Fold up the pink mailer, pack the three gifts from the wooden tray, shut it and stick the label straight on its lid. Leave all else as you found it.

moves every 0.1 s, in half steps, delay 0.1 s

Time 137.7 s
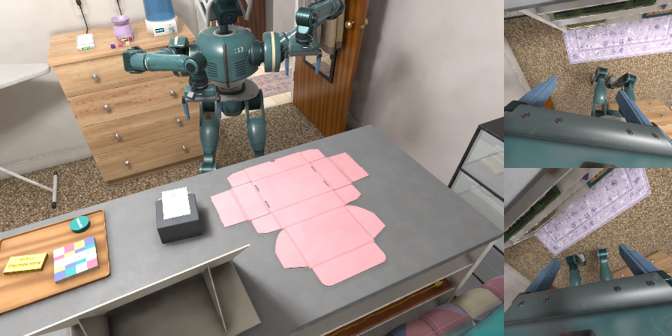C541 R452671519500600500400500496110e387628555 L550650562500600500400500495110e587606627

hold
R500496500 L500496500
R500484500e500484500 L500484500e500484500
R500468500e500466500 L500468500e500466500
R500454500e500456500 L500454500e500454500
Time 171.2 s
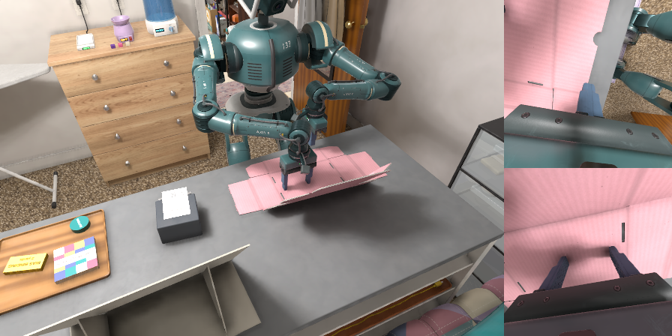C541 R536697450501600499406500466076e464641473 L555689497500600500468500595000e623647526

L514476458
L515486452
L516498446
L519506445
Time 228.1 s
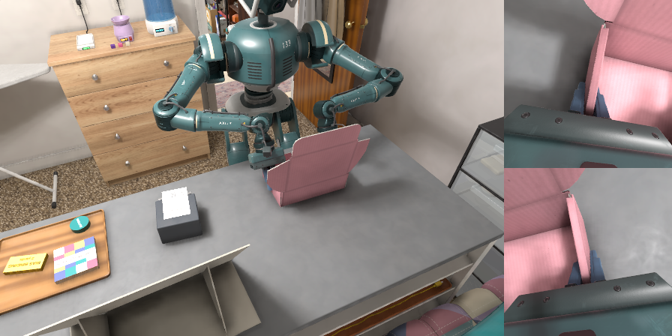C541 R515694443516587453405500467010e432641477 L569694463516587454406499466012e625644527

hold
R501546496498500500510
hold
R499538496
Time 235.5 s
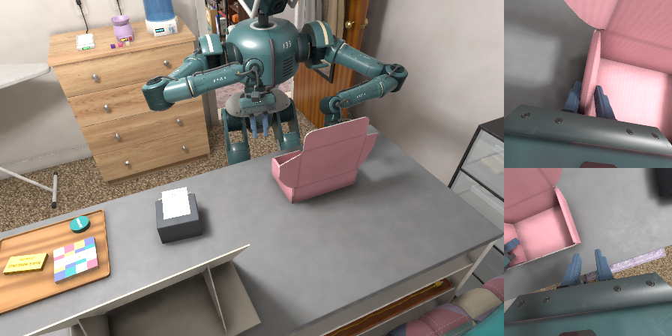C541 R506660471509593463403500475026e429622477 L577692466519586453407500463024e630642533

L498500500500500500490
L498500500500500500492
L500500500500500500493
L500500500500500500495
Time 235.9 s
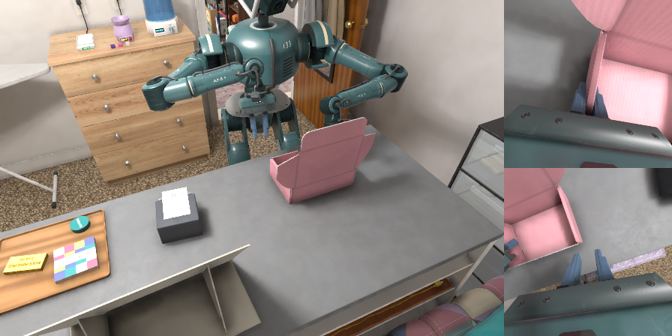C541 R506660472509593463403500475026e429622477 L576692466519586453407500463009e630642533

L500500500500500500495
hold
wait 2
L500514500500502500505
L500530500
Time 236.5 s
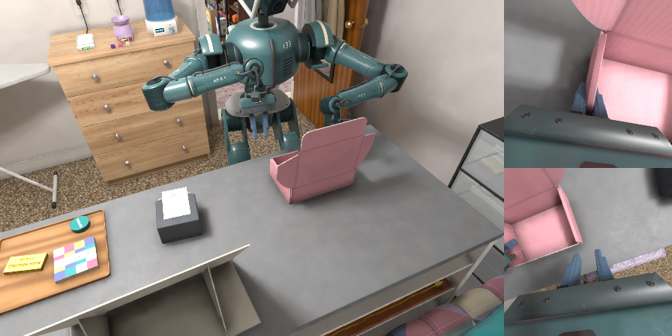C541 R506660472509593463403500475026e429622477 L576692466519586453407500463008e630642533

L500548502
L500558502
L500554502504500501505
hold
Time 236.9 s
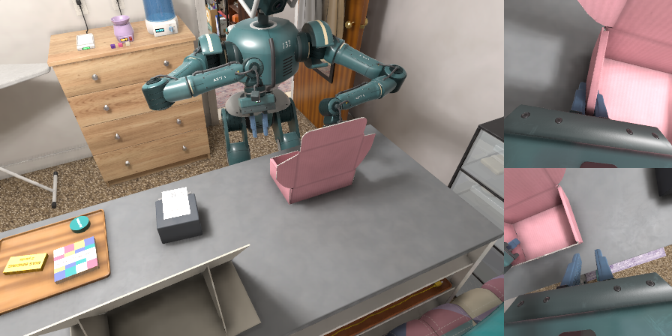C541 R506660472509593463403500475026e429622477 L576694466519586453407500463010e629644533

L502546500498500500505
hold
hold
hold
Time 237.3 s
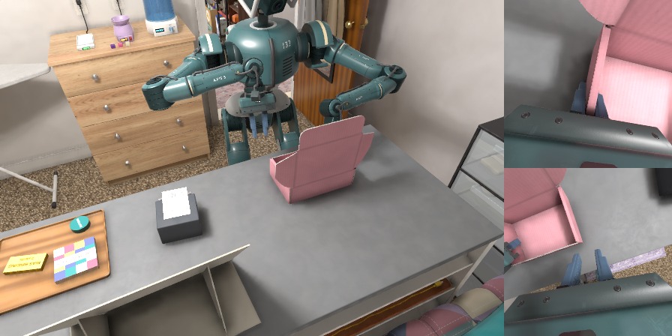C541 R506660472509593463403500475026e429622477 L576695467518587455407500463009e629644533

hold
L502544498498500500490
hold
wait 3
L502542498498500498510
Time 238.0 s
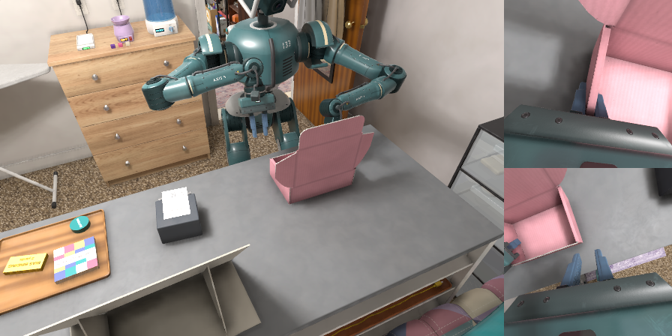C541 R506660472509592463403500475026e429622477 L576695467518587455407500463009e629644533

L502538498498500498506
L502524498
L503508497495500497509
L503496497
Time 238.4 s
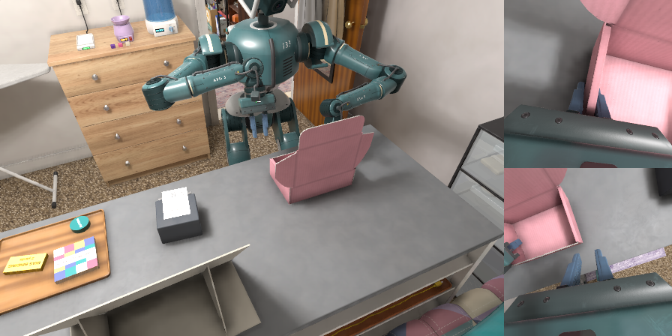C541 R506660472509593463403500475026e429622477 L576695467517588456407500464015e629644533

L503486497
L503486497
hold
hold
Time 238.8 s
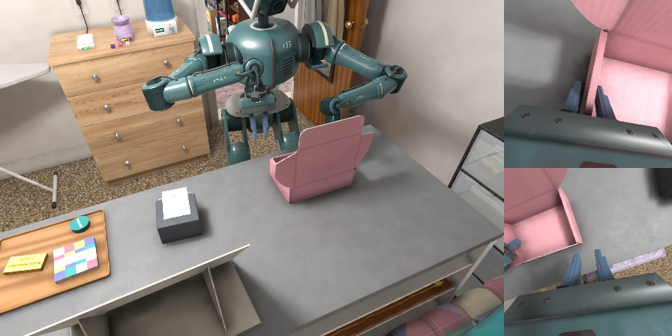C541 R506660471509593463403500475026e429622477 L576693467518587454407500464026e629643533

hold
hold
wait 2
L493464521e506480501
L485426540e508464500
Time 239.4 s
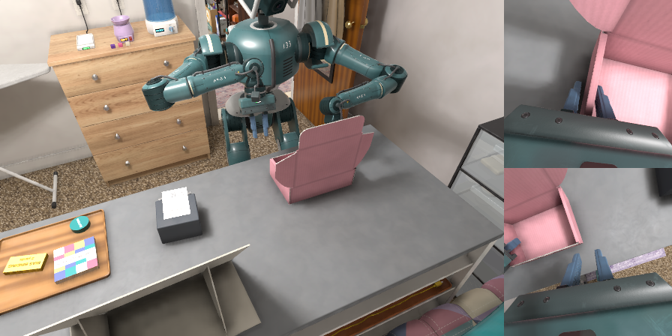C541 R506660472509593463403500475026e429622477 L576693467518587454407500464026e629643533

L481408547e507458497
L485414548e506464499
L502430552506504501500e518468519
L521448560510508502500e530470540
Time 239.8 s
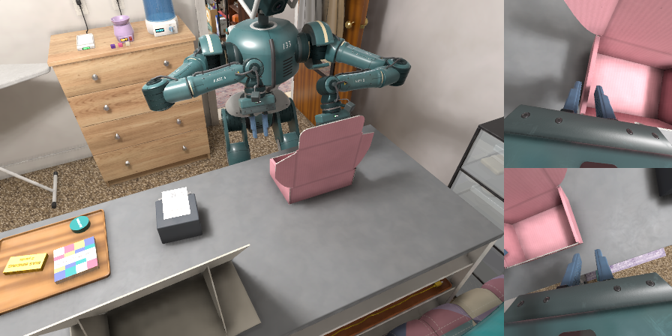C541 R506660471509593464403500475026e429622477 L573676476518587453407500464026e631636533

L531456562512510503500e537470554
L533458563513510505500
L533456563513510505500
L529462560512510503500
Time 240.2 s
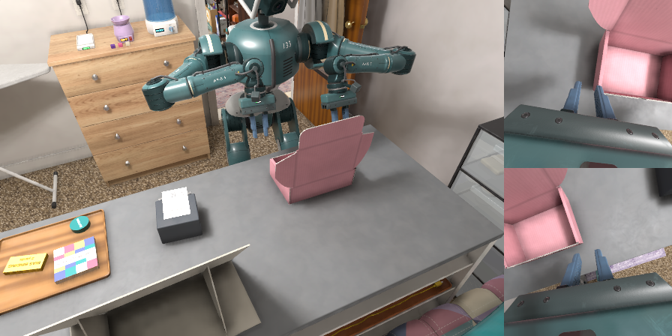C541 R506660471509593463403500475026e429622477 L578666489513590459405500470026e638629543

L518476537508506502500
L507492514
L502498500
hold
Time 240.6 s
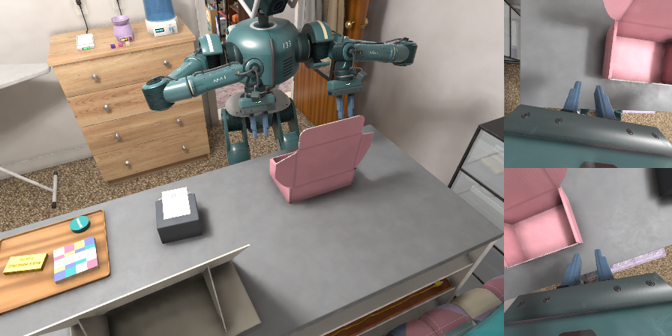C541 R506660472509593463403500475026e429622477 L582660497509593463403500475026e641627551

hold
hold
R524526468494494499500
R545552438487488495500
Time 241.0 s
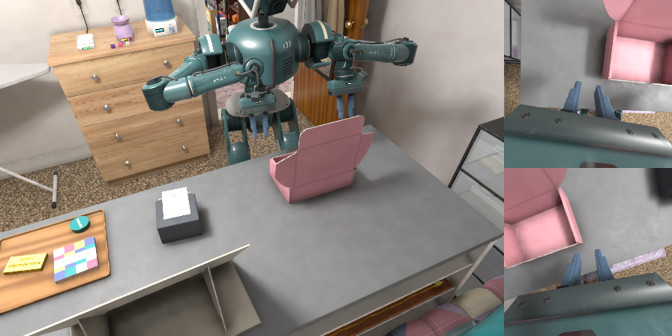C541 R507660471510592463403500475026e429622477 L582660497510593464403500474026e641627551

R554566426483484494500
R551564430483486494500
R540560443489490495500
R524556456
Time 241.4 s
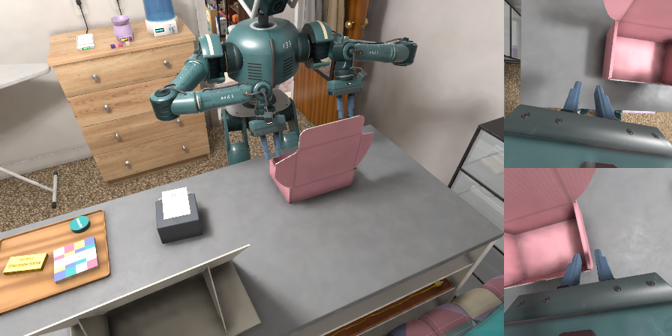C541 R517673456516588455406500466026e433630476 L582660497510593464403500474026e641627551

R516554467
R513554470498498500500
R511554472
R510552474498500500495
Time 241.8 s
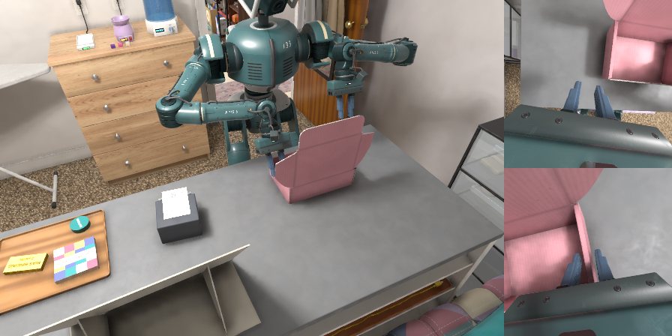C541 R521685449518587454407500464026e436636475 L582660497510593464403500474026e641627551

R508550481e508518500
R505548489500500500489
R501546494
R498544500
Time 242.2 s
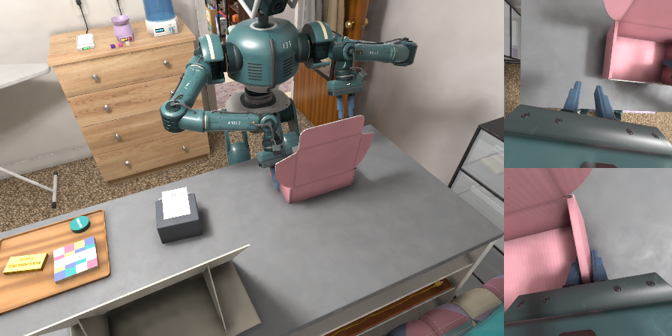C541 R522694446518587454407500464015e438641475 L582660497510593464403500474026e641627551

R496546499500500500485
hold
hold
hold
hold
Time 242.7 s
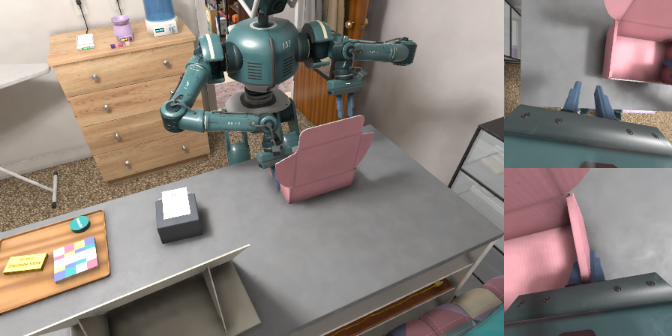C541 R522695446518587454407500464009e438641475 L582660498510593463403500474026e641627551

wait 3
R498540498498500500510
R498536498498500500508
R498522498
R497506497498500500508
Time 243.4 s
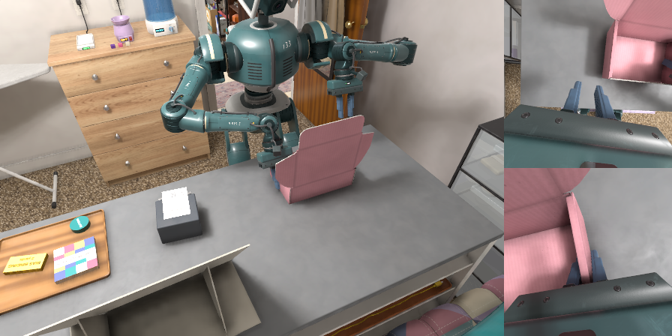C541 R522695446518587455407500464017e438641475 L582660497510593463403500474026e641627551

R497492497
R498478500
R497468505
R495468511496500499500
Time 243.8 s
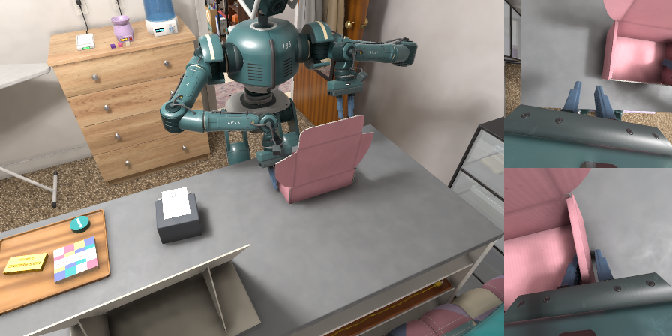C541 R522693446517588455407500464025e438641475 L582660497510593464403500474026e641627551

R494470515e490482500
R494472515e496480499
R494472515
R494472515
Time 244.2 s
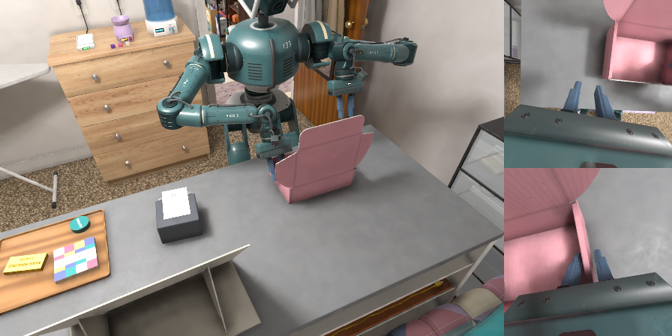C541 R521686449518587454407500464025e436637475 L582660497510593464403500474026e641627551

R494472515
R494472515
R494472515
R494472515
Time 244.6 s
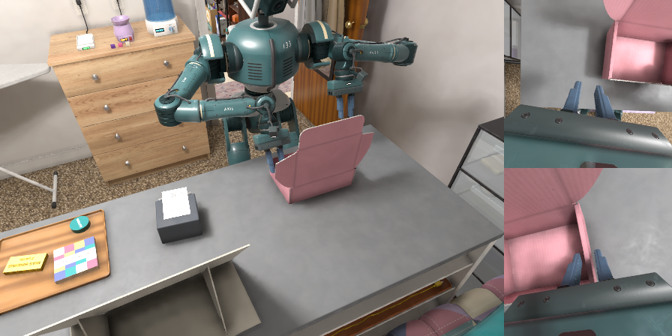C541 R520680452518587454407500464025e435634475 L582660497510593464403500474026e641627551

R494472515
R492470519502502500500
R473458539508506502500
R453444563513512505500e476462507 Le500500498
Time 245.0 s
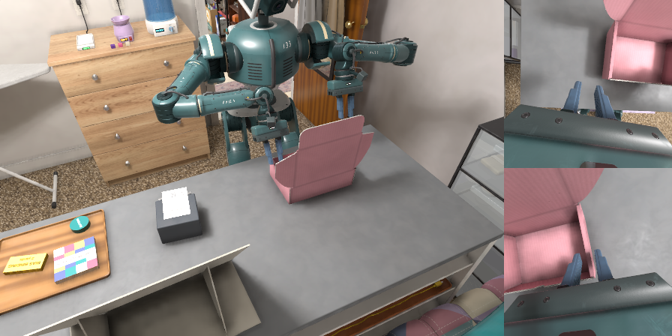C541 R518674456518587454406500465025e434632475 L582660497510593464403500474026e641627551

R442436575517514506500
R445440571517514506500
R465464545511508505500
R486488515505504503500
